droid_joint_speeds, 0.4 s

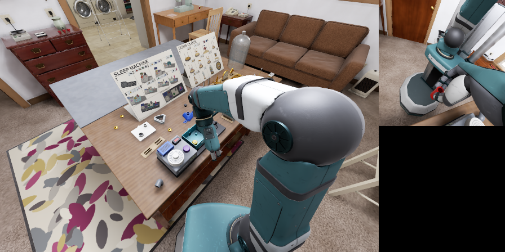R joints -28 12 115 92 -160, 329 114 132, 6 -20 -98, -98 -21 -2, 12, tips 15 33 124, 24 59 125, 6 62 125. Torso joints 485. Base. Head 7 50. Camera 16 182 653, 64 8 -76, 12 -99 0

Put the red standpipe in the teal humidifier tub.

[0.00, 0.64, -0.94, 0.32, -0.03, 1.00, 0.000, 0.000, 0.000, 0.000, 0.000, 0.000, 0.000, 0.000, 0.000, 0.000, 0.000, 0.000, 0.000, 0.00, 0.00]
